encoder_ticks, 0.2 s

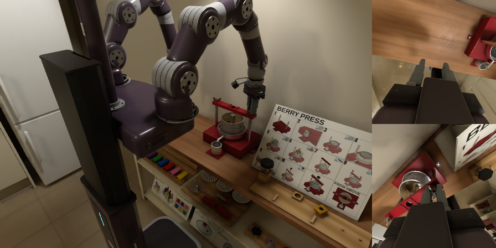R joints 1 39 29 79 0 33 26, 501 -194 1031, 0 0 -100, -45 -89 0, 16. L joints 3 33 23 106 0 17 0, 417 209 1033, 1 0 -100, 6 -100 0, 45. Torso joints 888. Base. Camera -337 -653 1539, 58 62 -53, 71 -70 -4
2056,2491,2379,2942,2049,2424,2346,16,2084,2424,2307,3259,2044,2242,2053,45,888,0,0,2048

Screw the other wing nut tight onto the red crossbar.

2058,2493,2380,2941,2052,2425,2470,9,2084,2424,2307,3258,2043,2242,2054,45,888,0,0,2048
